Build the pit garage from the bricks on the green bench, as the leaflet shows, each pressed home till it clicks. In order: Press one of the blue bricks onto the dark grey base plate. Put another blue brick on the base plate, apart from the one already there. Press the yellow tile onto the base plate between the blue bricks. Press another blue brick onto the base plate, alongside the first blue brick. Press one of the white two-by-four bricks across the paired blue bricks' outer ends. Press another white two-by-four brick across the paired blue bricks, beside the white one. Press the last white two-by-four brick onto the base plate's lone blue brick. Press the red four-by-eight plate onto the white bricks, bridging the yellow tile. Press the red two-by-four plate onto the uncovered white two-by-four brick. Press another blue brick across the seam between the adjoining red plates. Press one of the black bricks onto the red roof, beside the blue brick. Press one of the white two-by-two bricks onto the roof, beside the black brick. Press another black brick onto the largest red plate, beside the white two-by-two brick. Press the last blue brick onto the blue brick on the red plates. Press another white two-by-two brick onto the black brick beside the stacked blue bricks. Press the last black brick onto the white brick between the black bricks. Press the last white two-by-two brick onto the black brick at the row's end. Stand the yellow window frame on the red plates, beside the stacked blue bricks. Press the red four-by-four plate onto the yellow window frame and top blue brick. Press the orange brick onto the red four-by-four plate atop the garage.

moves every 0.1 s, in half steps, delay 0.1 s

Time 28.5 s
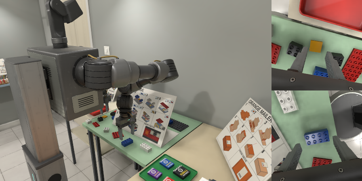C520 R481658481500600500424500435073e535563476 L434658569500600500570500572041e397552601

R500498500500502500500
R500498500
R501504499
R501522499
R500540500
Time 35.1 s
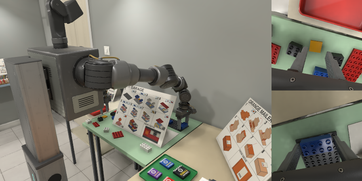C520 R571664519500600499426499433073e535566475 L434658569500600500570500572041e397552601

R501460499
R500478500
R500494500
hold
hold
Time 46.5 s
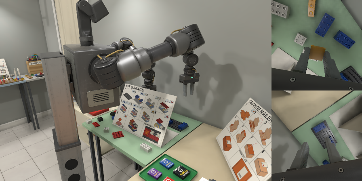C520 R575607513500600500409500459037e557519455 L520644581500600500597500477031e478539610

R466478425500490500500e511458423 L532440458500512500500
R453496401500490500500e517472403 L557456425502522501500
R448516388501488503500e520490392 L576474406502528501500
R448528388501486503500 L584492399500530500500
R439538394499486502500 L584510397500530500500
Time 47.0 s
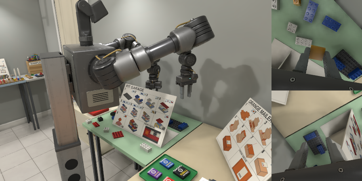C520 R564606491500600500413501450041e562514431 L532633565500600500592500461031e492533593

R429542405499488502500 L578522400500530500500
R417550415499488502500 L576532404499530497500e561530385
R413556424499488502500 L576544406499528497500e553536379
R416566432499488502500 L573560411501528498500e544562375
R421576439500488500500 L566576421501526498500e530594381
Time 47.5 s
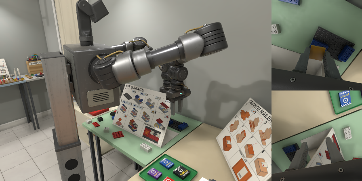C520 R544619467500600500420500441041e565523417 L553641539499600500578500437031e507543561

R434584449500490500500 L548590443501522498500e513608397
R446586460497490501500 L529590468501516498500e501602411
R463578475497492501500 L513568487501510498500e493572443
R481562488 L504536497
R494536495500498500500 L501514503501502498500
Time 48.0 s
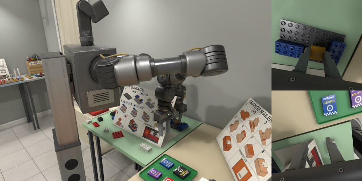C520 R530641456500600500425500434041e568543420 L563661527500600500567500426031e509564541

hold
hold
hold
L499500502
L499502502
L499510502
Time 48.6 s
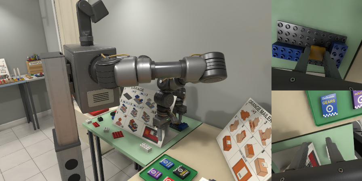C520 R529643456500600500425500433041e568544419 L563662528500600500567500426031e508565542

L496516503497500501500
L497516501
L499512502
L498510499
L500510500
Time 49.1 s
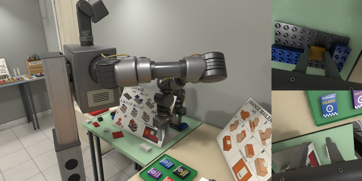C520 R529643456500600500425500433041e568544419 L562665528500600499567500425031e508567540

hold
hold
L500512500500500500500
hold
hold
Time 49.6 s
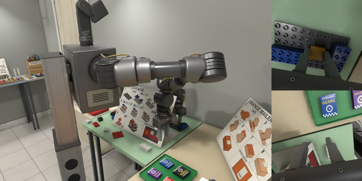C520 R529643456500600500425500433041e568545419 L562665528500600500567500426031e508568539

L500510500500500500510
hold
hold
hold
L497508501
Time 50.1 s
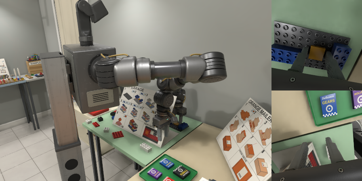C520 R529643456500600500425500433041e568545419 L563665528500600500567500425040e508568539

L497498501
L497486501
L499484502
L499488502
R498500499
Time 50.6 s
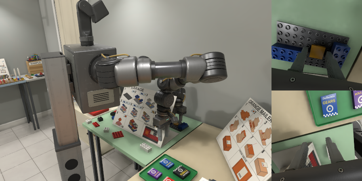C520 R529643456500600500425500433041e568544419 L562663528500600500567500426041e508565542

hold
L501500498500500500471
hold
hold
hold
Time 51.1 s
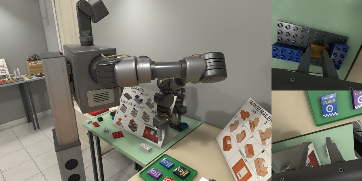C520 R529643456500600500425500433041e568545419 L562662528500600500567500426012e508565542

L499502502
L499506502
L500512500
L500516500
L498516499
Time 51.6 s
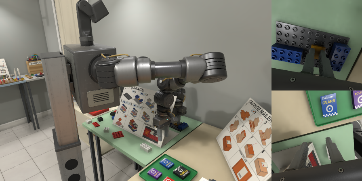C520 R529643456500600500425500433041e568544419 L563664528500600500567500426012e508567540

L498518499
L498512499
L498508499
L498502499
hold
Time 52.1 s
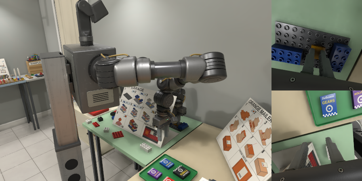C520 R529644456500600500425500433041e568545419 L563664528500600500567500426012e508567540

hold
hold
R522492491 L497474501500502500500
R548486479 L495448506500506500500
R565494472 L480434531500520500500
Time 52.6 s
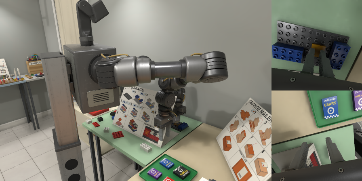C520 R534642454500600500425500433041e567543413 L562659528500600500565500424012e509562545

R557508475 L459436556499536502540
R496518507 L445452580497546501540
R430522542 L433472594497552501540
R395526560 L426490604500554500540
R392528560 L427498602500554500540e456464603
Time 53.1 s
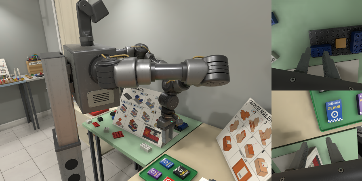C520 R528647458500600500425500433041e568548422 L548649549500600500529500404041e502547576

R398534548 L430504597499554502531e454468589
R408540537 L432508596499554502500e448484588
R431544526 L440514600499552502500e443506583
R454542517 L448520606500552500500e439518583
R478528509 L459526605500550500500e445522566
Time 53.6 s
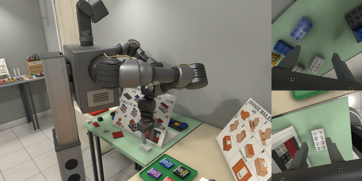C520 R507657467500600499425500433041e561564452 L531652576500600500480500402072e488545600

L470526597500546500500e451526554
R499502497502500501500 L479528574500538500500e466528537
L485528553500528500500e478526522
L493518528500516500500e488516510
L497506510
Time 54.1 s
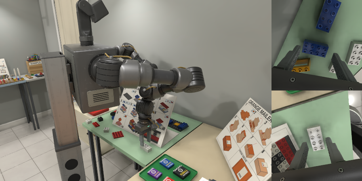C520 R507659467500600500425500434041e561565452 L525659594500600499451499413072e479551609

hold
hold
hold
hold
L501524498
L501544498
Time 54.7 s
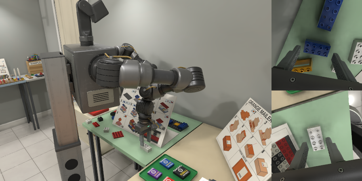C520 R507658467500600500425500433041e561565452 L525659594500600499451499413072e480552608

L500538500
L500516500503502499460
L500504500501500498460
L500500500500500500460
L500500500500500500460
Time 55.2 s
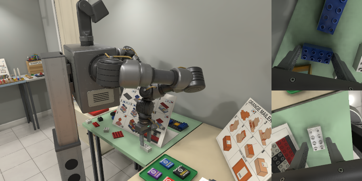C520 R507658467500600500425500433041e561565452 L525666594500600500451500413063e480556607

L499496497500498500490
L498476486500490500490
L495456469500482500490
L491454433500464500500
L489464401500446500500
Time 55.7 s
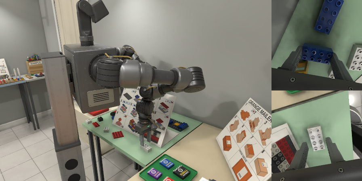C520 R507658468500600500425500433041e561565452 L525660589500600500460500408062e480552608

L502474383499436502500
L521480381499432502500
R503500499 L557488394501430503500e566514421
L587492409500430500500e571512406
L603496417500430500500
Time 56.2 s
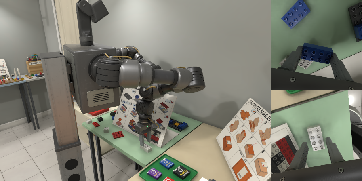C520 R507658467500600500425500433041e561565452 L532654560499600500519500402062e494555592

L602500425500434500500
L586506438501444498500
L564512456501458498500
L537512474501474498500
L519512489501488498500
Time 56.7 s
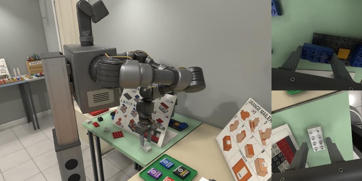C520 R507658467500600500425500433041e561565452 L554655544499600500564500423062e505561567

L505508498501496498500
L502502501
hold
hold
L498508499
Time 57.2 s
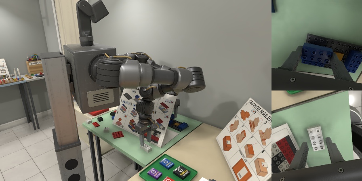C520 R507658467500600500425500433041e561565452 L555656543500600500567500426062e505562566

L498518499
L498528499
L499530497
L496524498
L498514499
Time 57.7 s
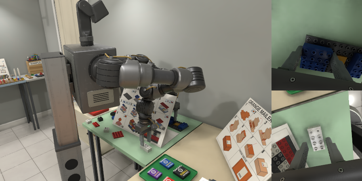C520 R507658467500600500425500433041e561565452 L555663542500600500567500426062e505566564

L498510499
L500510500
hold
hold
hold
L500510500497500501511
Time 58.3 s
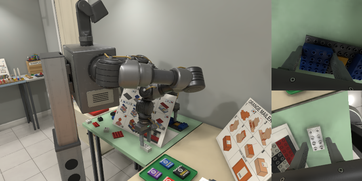C520 R507658467500600500425500433041e561565452 L555663542500600500567500426062e505567563

hold
hold
L500510500500500500500
L500500500
hold
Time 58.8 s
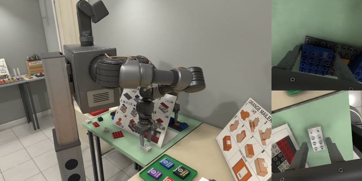C520 R507659467500600500425500433041e561565452 L555665542500600500567500426073e505568563

L500486500
L500464500
L500460500
L499476502
L500492500
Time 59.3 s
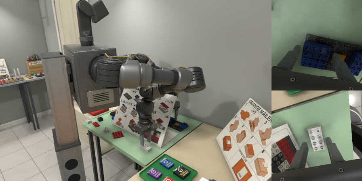C520 R507658467500600500425500433041e561565452 L555659542500600500567500426073e505563566

hold
hold
L498500499500500500464
L498500499
hold
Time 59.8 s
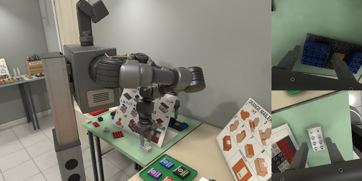C520 R507658467500600500425500433041e561565452 L555658542500600500567500426073e505563566

hold
hold
hold
hold
L500506500
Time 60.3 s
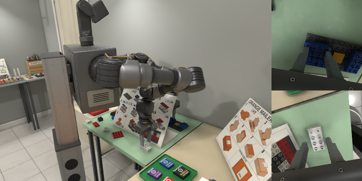C520 R507658467500600500425500433041e561565452 L555658542500600500567500426037e505563566

L500514500
L500522500
L500526500
L500528500
L500522500
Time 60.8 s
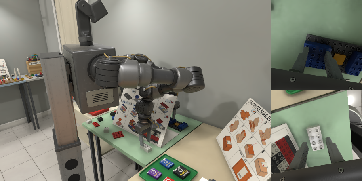C520 R506658467500600500425500433041e561565452 L555660542500600500567500426037e505565564

L500512500
L500504500
L500502500
L500500500
hold
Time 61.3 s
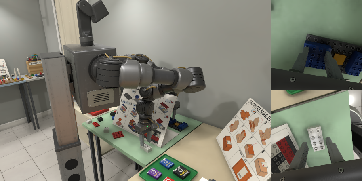C520 R507658467500600500425500433041e561565452 L555660542500600500567500426037e505565565

hold
L491478509500506500500
L478456522500514500503
L454454549500524500500
L429468572500534500500
L413482586500542500500e442466617
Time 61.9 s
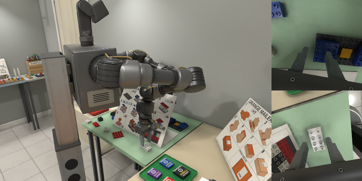C520 R507658467500600500425500433041e561565452 L546652552500600500553500415040e499557582

L408490591499544502500e435470609
L407496593499544502500e427474602
L406502592499544502500
L406504592500546500500
L406508592499546502500
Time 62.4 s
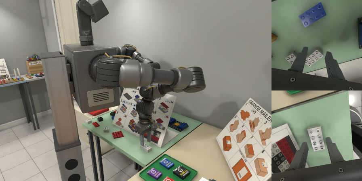C520 R507658467500600500425500433041e561565452 L521651576500600500515500401040e480551608

L407510593499544502500
L408514591500544500500
L413516586500542500500
L419520578500538500500
L436524562500532500500e433500532
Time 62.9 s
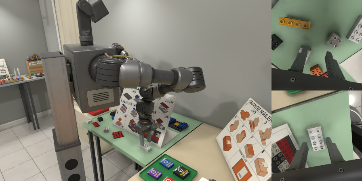C520 R507658467500600500425500433041e561565452 L498655599500600500476500403040e455550625

L454526544500524500500e455510518
L477516524e473514509
hold
hold
hold
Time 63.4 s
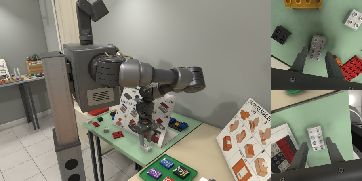C520 R507659467500600500425500433041e561565451 L492658605500600500466500406040e448552627

L502522501
L502544501
L500538500
L500518500500500500460
hold
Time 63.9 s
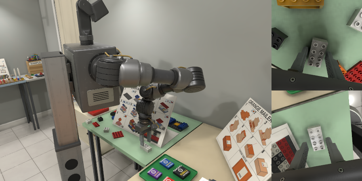C520 R507658467500600500425500433041e561565451 L492665605500600500466500406040e450556626

hold
hold
hold
hold
L502496496
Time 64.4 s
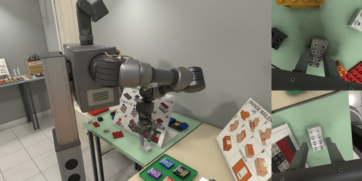C520 R507658467500600500425500433041e561565451 L492665605500600500466500406030e450556626

L512476486500492500500
L525456472500484500500
L548452448500472500500
L568458426501462503500
L581468413501458503500
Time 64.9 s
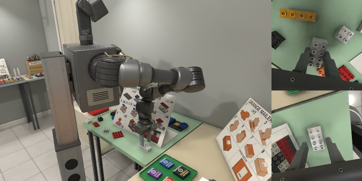C520 R507658467500600500425500433041e561565451 L501656595500600500485500401030e459553623

L588476407500456500500e599496440
L588482403500454500500
L587486405500454500500
L588492403500452500500
L588498403501454498500
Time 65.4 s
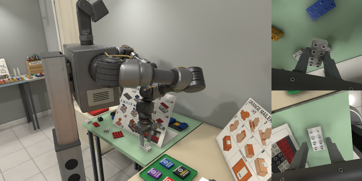C520 R507658467500600500425500433041e561565451 L525651570499600500527500404030e484554604

L588502403501454498500
L585504404500454500500
L580510410500458500500
L569514423501464498500
L544514452501476498500
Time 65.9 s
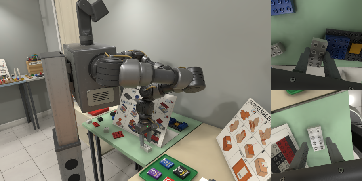C520 R507658467500600500425500433041e561565451 L546654546499600500562501422030e501560577

L521512479501488498500
L506508496499496497500
hold
L499500502500500500500
hold
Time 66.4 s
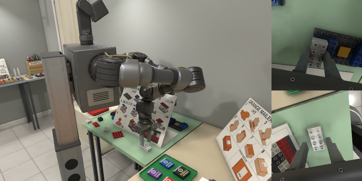C520 R507658468500600500425500433041e561565451 L549655543500600500567500425030e502562573

hold
L500508500500498500500
L500514500
L499516502
L500512500
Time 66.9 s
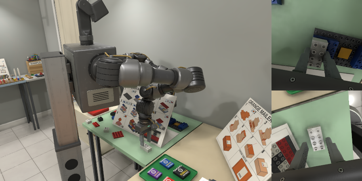C520 R507658467500600500425500433041e561565451 L549658543500600500567500426030e502564572

L500510500
L500510500
L500512500
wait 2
L500512500500500500511
hold
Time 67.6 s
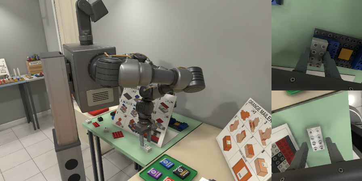C520 R507658467500600500425500433041e561565451 L549658543500600500567500426030e502564571

hold
L500508500
L501486498
L498464499
L498460499
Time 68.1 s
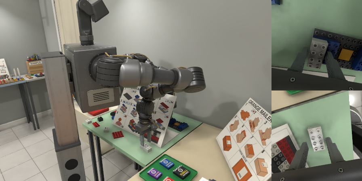C520 R507658467500600500425500433041e561565451 L549656543500600500567500426041e502563572

L500476500
L500494500499500502500
R500500500
hold
hold
